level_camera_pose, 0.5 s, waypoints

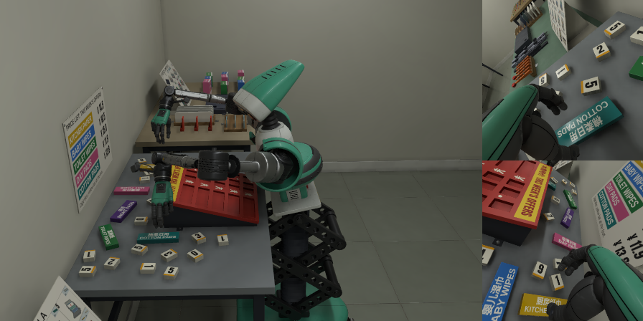R -374 802 2075, 0 100 0, -30 0 -95, 53, tips 15 14 124, 23 82 125, 6 82 125, -10 41 65, -21 39 59. L -311 886 1479, 1 100 -1, -3 1 100, 57, tips 15 -11 124, 23 -83 126, 6 -83 125, -10 -40 66, -21 -39 60. Base. Camera 967, -1 41 91, 100 2 0
R406700769500600500470500405053t500500500i500500500m500500500r500500500l500500500 L422721620501600499497501600057t500500500i500500500m500500500r500500500l500500500 B500500500

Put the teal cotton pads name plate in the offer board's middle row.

R408710769500600500546500411057t500497500i500501500m500501500r500499501l501500501 L422729620501600499497501600056m500501500
